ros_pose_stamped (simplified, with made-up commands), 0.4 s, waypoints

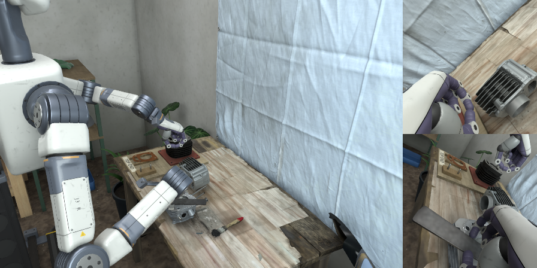R 375 -194 73, 5 18 -98, 59 79 17, 12, tips 17 29 107, 18 66 110, 6 45 63, -10 43 56, -22 42 51. L 540 5 148, 5 0 -100, -94 32 -5, 0, tips 17 -39 106, 20 -51 108, 7 -44 68, -10 -41 61, -21 -40 55. Base. Camera -128 -972 764, 57 70 -42, 77 -64 0
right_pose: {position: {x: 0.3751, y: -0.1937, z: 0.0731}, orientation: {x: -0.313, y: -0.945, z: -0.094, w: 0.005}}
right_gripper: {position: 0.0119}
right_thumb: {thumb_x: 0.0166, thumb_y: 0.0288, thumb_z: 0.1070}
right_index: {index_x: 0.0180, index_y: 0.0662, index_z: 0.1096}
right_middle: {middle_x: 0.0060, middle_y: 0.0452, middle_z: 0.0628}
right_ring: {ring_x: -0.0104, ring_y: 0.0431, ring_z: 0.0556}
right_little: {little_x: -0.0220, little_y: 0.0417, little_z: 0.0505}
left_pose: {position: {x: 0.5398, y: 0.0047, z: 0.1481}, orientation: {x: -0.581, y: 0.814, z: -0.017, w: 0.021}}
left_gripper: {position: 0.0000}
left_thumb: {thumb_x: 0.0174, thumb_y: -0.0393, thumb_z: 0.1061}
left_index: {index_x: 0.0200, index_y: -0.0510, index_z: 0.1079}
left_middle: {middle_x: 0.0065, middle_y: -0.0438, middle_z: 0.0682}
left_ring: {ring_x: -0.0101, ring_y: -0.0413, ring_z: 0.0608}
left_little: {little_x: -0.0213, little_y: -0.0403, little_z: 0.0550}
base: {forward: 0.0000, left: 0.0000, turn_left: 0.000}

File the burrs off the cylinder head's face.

right_pose: {position: {x: 0.4099, y: -0.2453, z: 0.0654}, orientation: {x: -0.312, y: -0.945, z: -0.099, w: 0.001}}
right_gripper: {position: 0.0000}
right_thumb: {thumb_x: 0.0189, thumb_y: 0.0534, thumb_z: 0.0908}
right_index: {index_x: 0.0233, index_y: 0.0380, index_z: 0.0902}
right_middle: {middle_x: 0.0060, middle_y: 0.0445, middle_z: 0.0624}
right_ring: {ring_x: -0.0102, ring_y: 0.0425, ring_z: 0.0557}
right_little: {little_x: -0.0214, little_y: 0.0412, little_z: 0.0513}
left_pose: {position: {x: 0.5400, y: 0.0043, z: 0.1479}, orientation: {x: -0.581, y: 0.814, z: -0.016, w: 0.021}}
left_gripper: {position: 0.0004}
left_thumb: {thumb_x: 0.0177, thumb_y: -0.0407, thumb_z: 0.1054}
left_index: {index_x: 0.0193, index_y: -0.0491, index_z: 0.1069}
left_middle: {middle_x: 0.0065, middle_y: -0.0438, middle_z: 0.0680}
left_ring: {ring_x: -0.0102, ring_y: -0.0414, ring_z: 0.0610}
left_little: {little_x: -0.0209, little_y: -0.0403, little_z: 0.0549}
base: {forward: -0.0001, left: 0.0000, turn_left: 0.000}
